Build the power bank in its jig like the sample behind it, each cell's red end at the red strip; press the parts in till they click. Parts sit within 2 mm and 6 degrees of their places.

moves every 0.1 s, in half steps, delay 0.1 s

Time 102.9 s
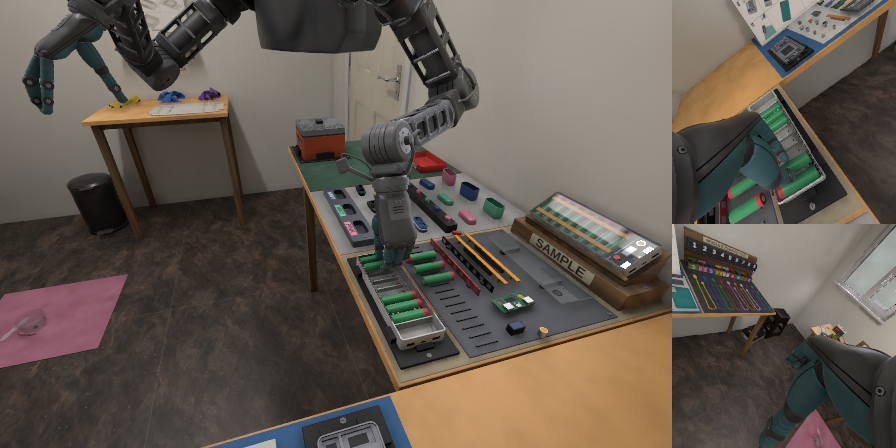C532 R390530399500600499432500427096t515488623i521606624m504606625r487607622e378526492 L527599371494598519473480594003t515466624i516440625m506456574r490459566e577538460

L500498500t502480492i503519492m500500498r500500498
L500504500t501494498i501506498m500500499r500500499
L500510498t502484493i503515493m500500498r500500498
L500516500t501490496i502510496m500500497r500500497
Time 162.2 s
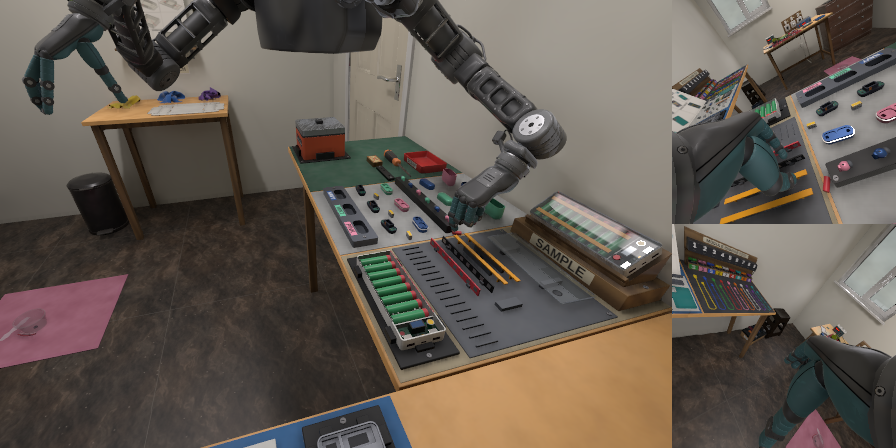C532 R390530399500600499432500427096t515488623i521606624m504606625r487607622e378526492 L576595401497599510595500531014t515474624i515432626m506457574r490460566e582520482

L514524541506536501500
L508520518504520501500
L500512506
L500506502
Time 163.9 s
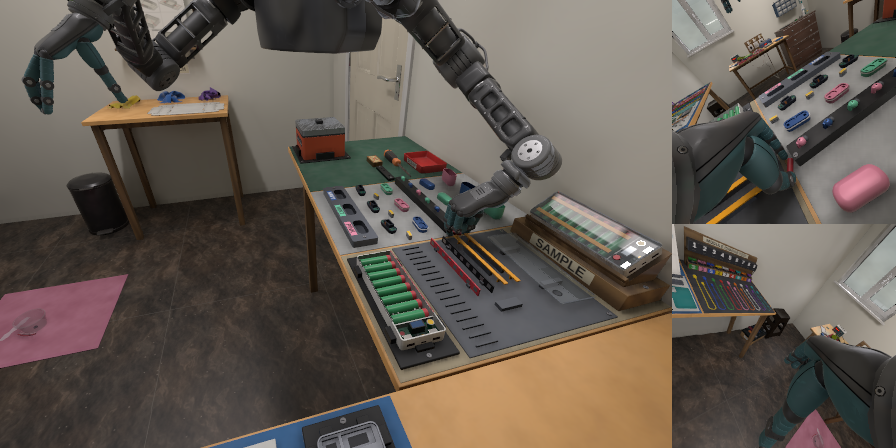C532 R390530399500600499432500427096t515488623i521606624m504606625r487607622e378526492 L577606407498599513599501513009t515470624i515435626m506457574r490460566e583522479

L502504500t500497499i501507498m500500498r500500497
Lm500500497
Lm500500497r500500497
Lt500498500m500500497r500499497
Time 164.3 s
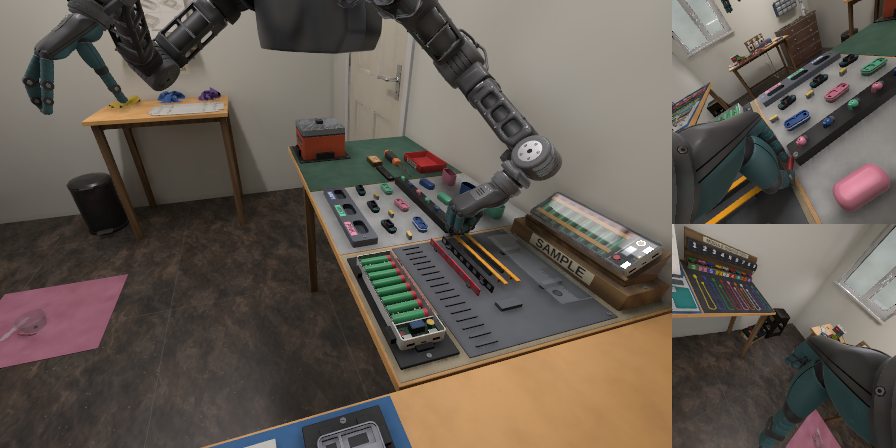C532 R390530399500600499432500427096t515488623i521606624m504606625r487607622e378526492 L577606407498599513599500513005t515468623i516439625m507457571r490460563e583522478

L501500502
L501498502m500500498
L500494502
L500490500
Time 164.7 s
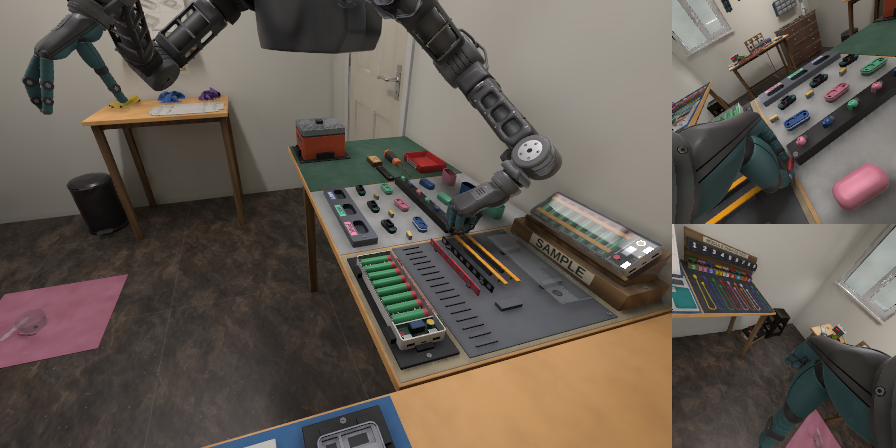C532 R390530399500600499432500427096t515488623i521606624m504606625r487607622e378526492 L577606407498599513599500513005t515468624i516440625m507457569r490459561e583522479

L500488500
L500484498
L501480496t500502501i499496501m500500506r500501505
L501478494
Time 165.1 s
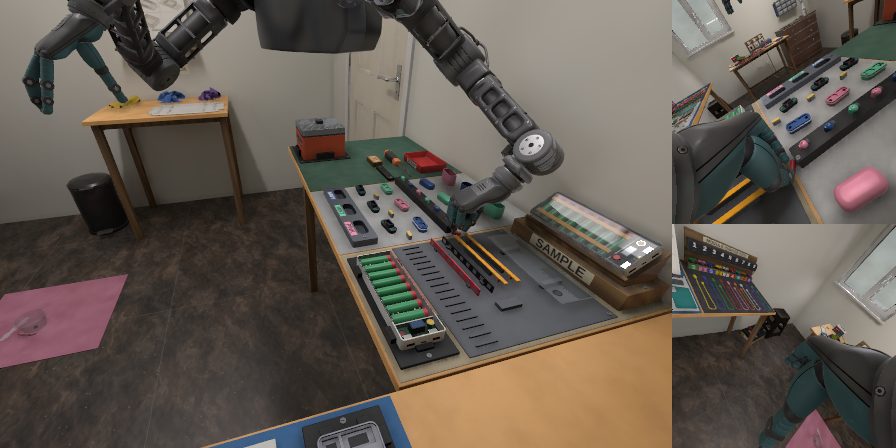C532 R390530399500600499432500427096t515488623i521606624m504606625r487607622e378526492 L577602407498599513599500513003t515467624i516441624m507457570r490459562e583521479

L501484496
L501490496
L500496498
hold
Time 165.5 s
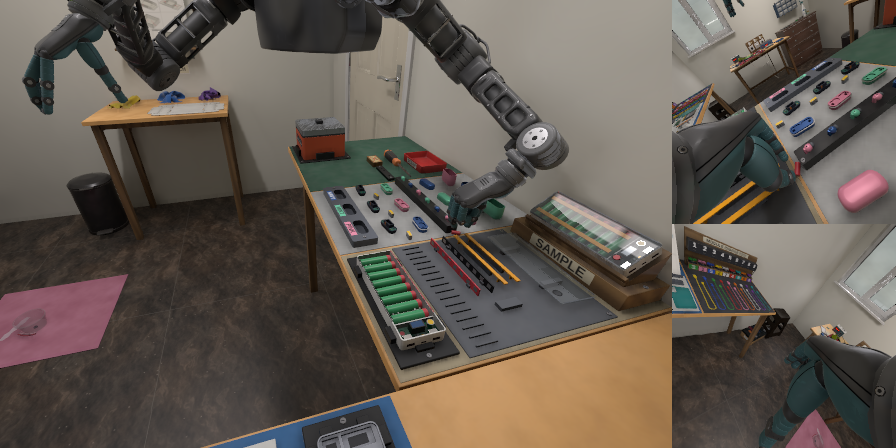C532 R390530399500600499432500427096t515488623i521606624m504606625r487607622e378526492 L578600406498599513599500513007t515469625i515438625m507457575r490460566e584520479

hold
Lt500501500i500498501
Lt500510501i499489502
Lt500522502i498472502
Lt500536500i499469500
Lt500530498i500478498
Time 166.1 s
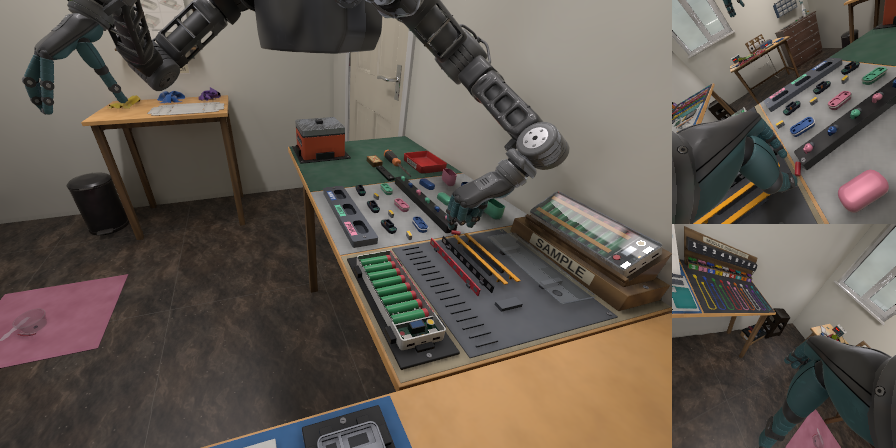C532 R390530399500600499432500427096t515488623i521606624m504606625r487607622e378526492 L578600406498599513599500513033t515485627i514417628m507457575r490460566e584520479

Li502488497
Lt500510497i501489497
hold
Lt500503499
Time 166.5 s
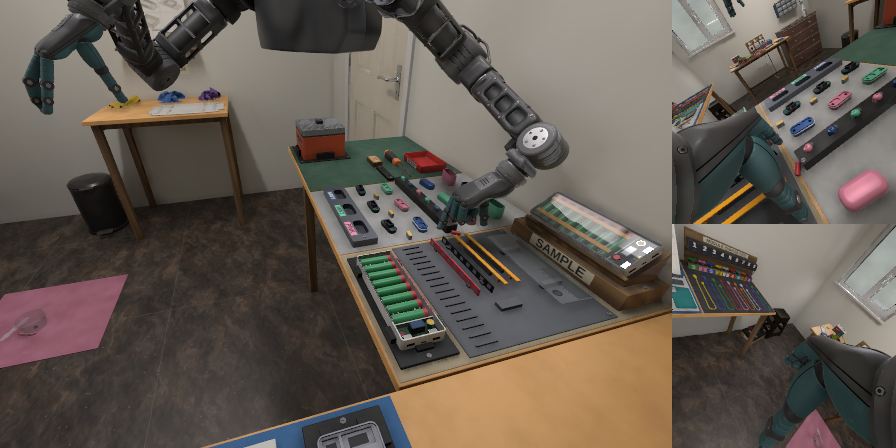C532 R390530399500600499432500427096t515488623i521606624m504606625r487607622e378526492 L578600406498599513599500513068t515510623i515398625m507457575r490460566e584520479

Lt500493501i500505501
Lt500484501i500511502
Lt500484498i500512501
Lt500488493i500512495
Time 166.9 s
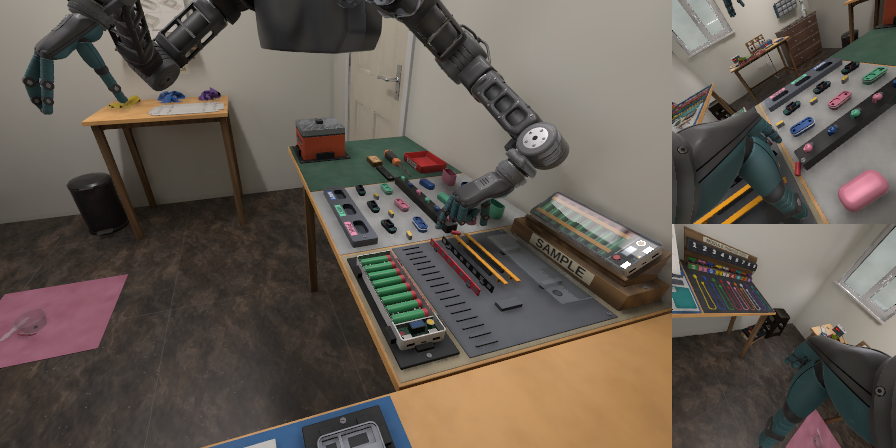C532 R390530399500600499432500427096t515488623i521606624m504606625r487607622e378526492 L578600406498599513599500513055t515500624i515404626m507457575r490460566e584520479

Lt501488485i500511490
Lt501490486i501512483
Lt501489490i501510487
Lt501490496i501510493
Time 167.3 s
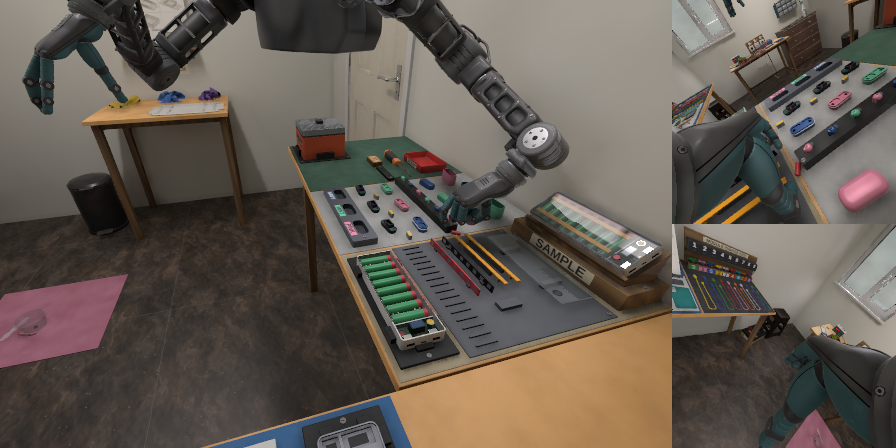C532 R390530399500600499432500427096t515488623i521606624m504606625r487607622e378526492 L578600406498599513599500513031t516485609i516421611m507457575r490460566e584520479

Lt501493498i501510498
Li501505500
Lt500500499i501505500
hold
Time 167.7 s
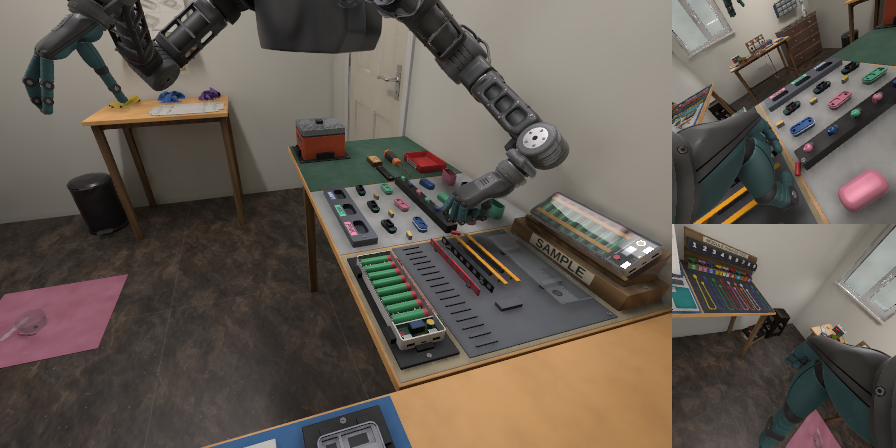C532 R390530399500600499432500427096t515488623i521606624m504606625r487607622e378526492 L578600406498599513599500513018t517476606i517431608m507457575r490460566e584520479

Lt500498500i500502500
Lt501497501
Lt500497501
Lt500498499i501504499m500500499r500500499
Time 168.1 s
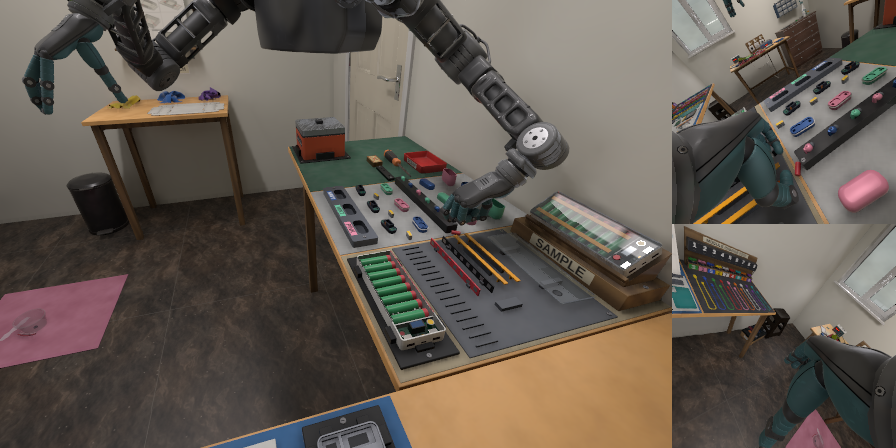C532 R390530399500600499432500427096t515488623i521606624m504606625r487607622e378526492 L578600406498599513599500513015t517475607i517433608m507457575r490460566e584520479

Lt500498500i500500499r500500501
L500500502496488499500t500499500i500499500r500500501
L499500504492476498500
L498502508491468496500m500500501
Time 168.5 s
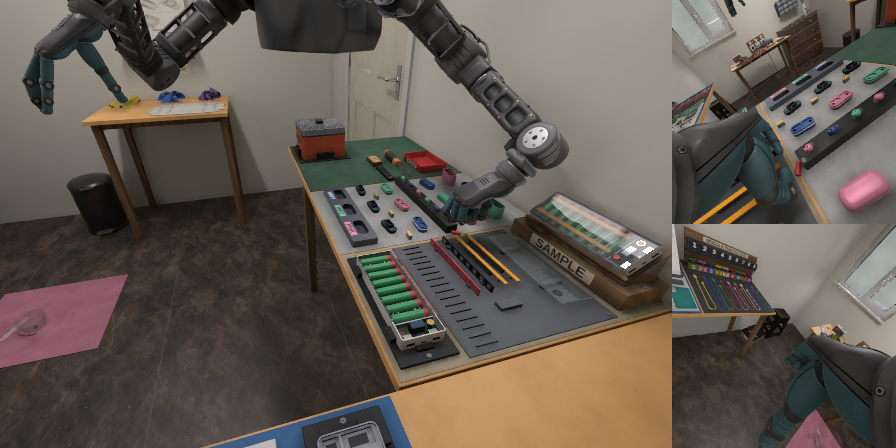C532 R390530399500600499432500427096t515488623i521606624m504606625r487607622e378526492 L578600406498599511598500519012t517473607i518434607m507457574r490460567e581520483

L500502508489464495500e465492547
L499502506486464497500e478474546
L499504506486466497500e490464541
L501510504490476498500e498472524
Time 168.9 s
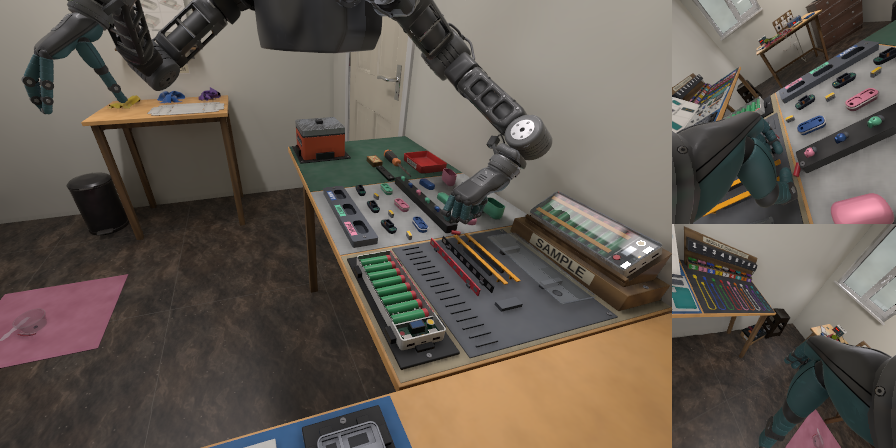C532 R390530399500600499432500427096t515488623i521606624m504606625r487607622e378526492 L577600407499600502590500543013t517473607i518433608m507457575r490460567e576516492

L500516502e503490505
L500518500e508498494
L500518500e508500492
L502514500
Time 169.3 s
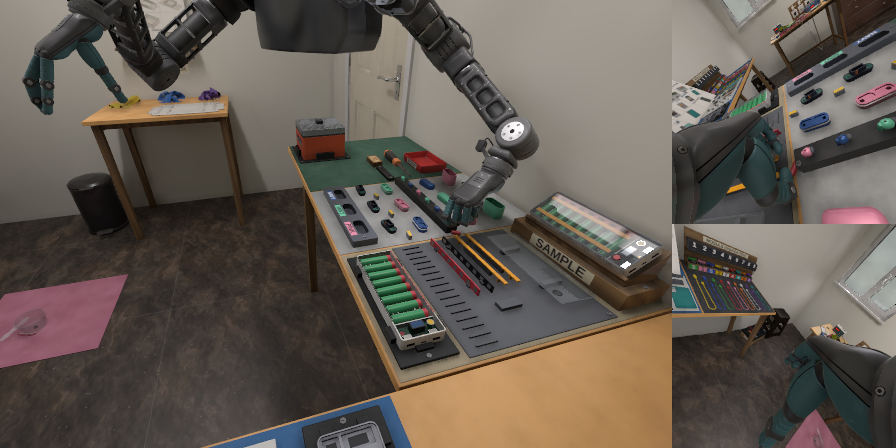C532 R390530399500600499432500427096t515488623i521606624m504606625r487607622e378526492 L577604407500600499587500550013t517473607i518433608m507457575r490460567e577514492

L500508500
hold
hold
L500500500
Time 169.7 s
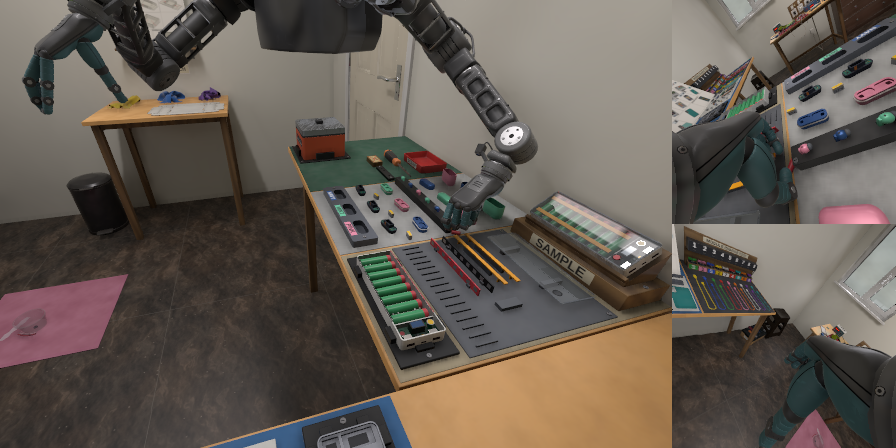C532 R390530399500600499432500427096t515488623i521606624m504606625r487607622e378526492 L577605408500600499587500550013t517473607i518433608m507457575r490460567e577515492

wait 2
L500510502
L500520502
L500522502
L500518500
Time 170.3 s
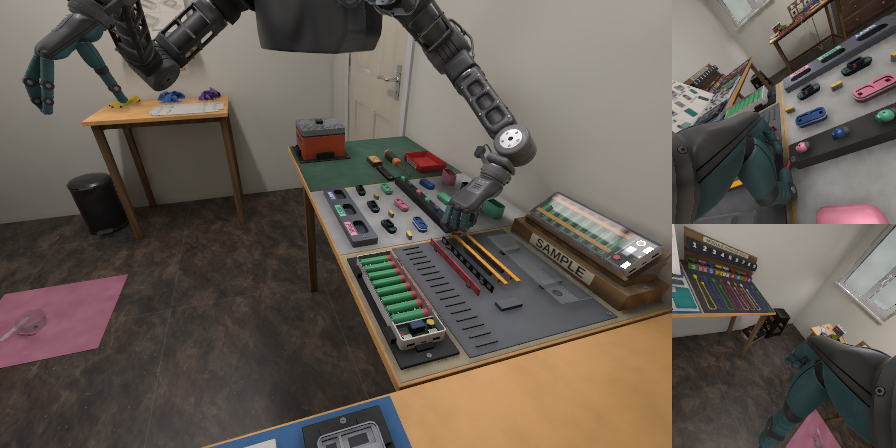C532 R390530399500600499432500427096t515488623i521606624m504606625r487607622e378526492 L577608408500600499587500550013t517473607i518433608m507457575r490460567e577516491

L500512500
L500510500
hold
L500504500
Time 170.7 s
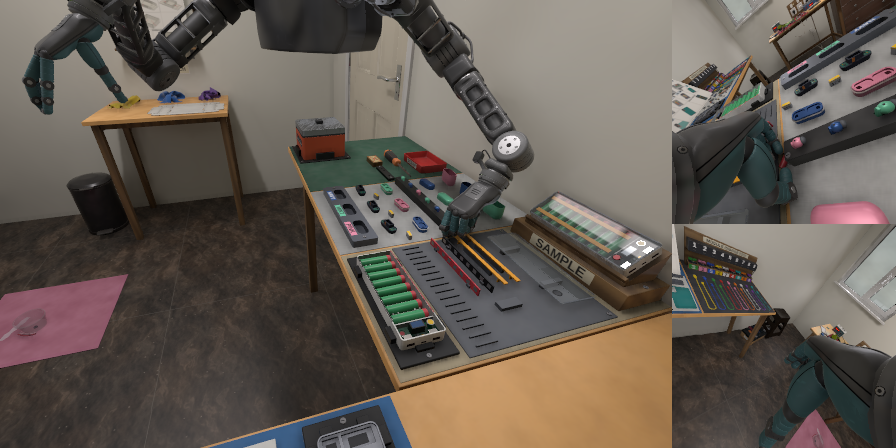C532 R390530399500600499432500427096t515488623i521606624m504606625r487607622e378526492 L577611408500600499587500550013t517473607i518433608m507457575r490460567e577518490

hold
hold
hold
Lt500495500i500505500
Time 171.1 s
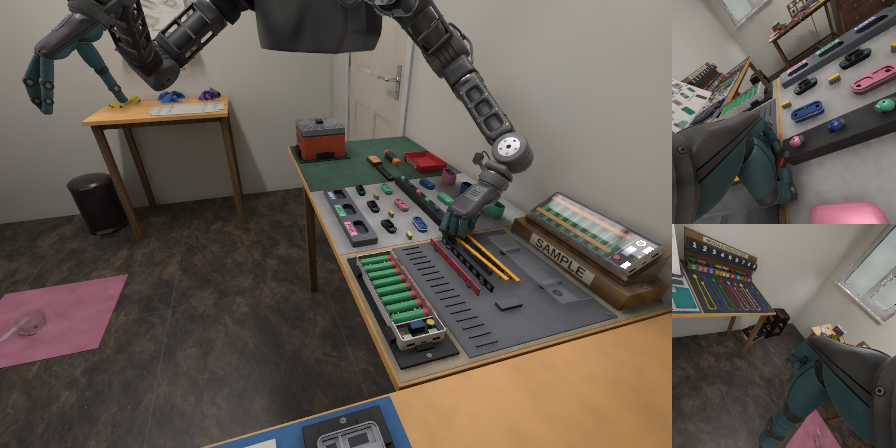C532 R390530399500600499432500427096t515488623i521606624m504606625r487607622e378526492 L577611408500600499587500550013t517473607i518433608m507457575r490460567e577518490

hold
L500502500i500505500
Li501505500
Lt500499500i500505500
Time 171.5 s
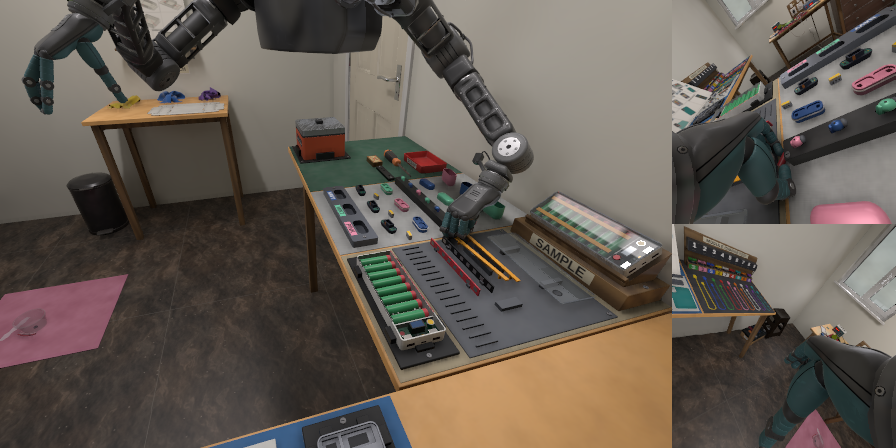C532 R390530399500600499432500427096t515488623i521606624m504606625r487607622e378526492 L577611407500600499587501550005t517468607i518438608m507457575r490460567e577518490

Lt500498500i500505500
Lt501497500i501505500
Li501506500
Lt500497500
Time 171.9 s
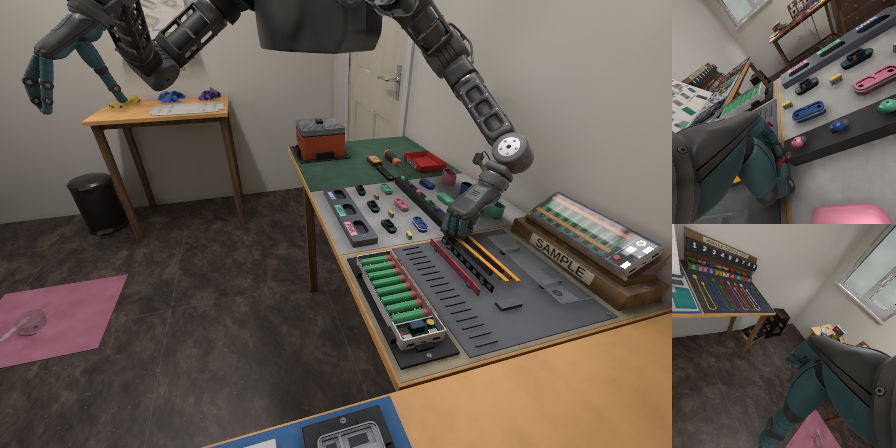C532 R390530399500600499432500427096t515488623i521606624m504606625r487607622e378526492 L577611407500600499587501550001t518465607i518441609m507457575r490460567e577518490

Li501506499
Lt500501499i500503498m500500499r500500499
Lt501498498i501505497m500500497r500500497
hold
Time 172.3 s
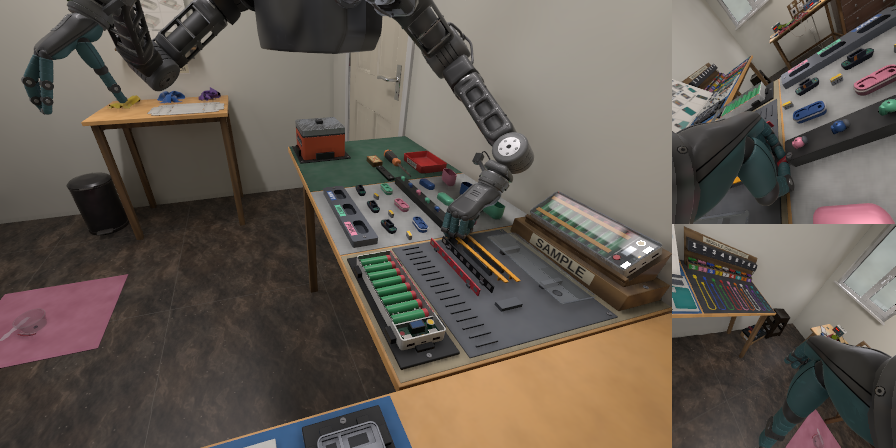C532 R390530399500600499432500427096t515488623i521606624m504606625r487607622e378526492 L577611407500600499587501550000t518465606i518443609m507457573r490460565e577518490

Lt500497498m500500497r500500497
Li501505498m500500497r500500497
Lt500498499m500500497r500500497
Lm500500497r500500497
